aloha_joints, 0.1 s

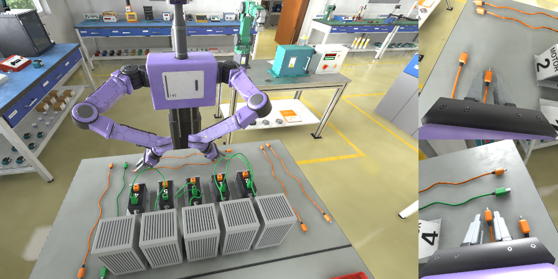R joints 79 41 60 119 -66 -138 51, 337 -271 27, -1 -70 -71, -100 1 0, 27. L joints 86 17 55 110 -55 -128 54, 335 177 27, -2 71 -71, 100 2 0, 27. Torso joints 801. Base. Camera 1016 -43 787, -73 15 -66, 18 98 2
[1.504, 0.304, 0.960, 1.913, -0.957, -2.235, 0.942, 0.28, 1.383, 0.709, 1.050, 2.082, -1.154, -2.415, 0.892, 0.28, 0.801, 0.000, 0.000, 0.000]

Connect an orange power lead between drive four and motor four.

[1.485, 0.284, 0.932, 1.881, -0.948, -2.267, 0.970, 0.28, 1.379, 0.681, 1.011, 2.046, -1.144, -2.436, 0.919, 0.28, 0.801, 0.000, 0.000, 0.000]
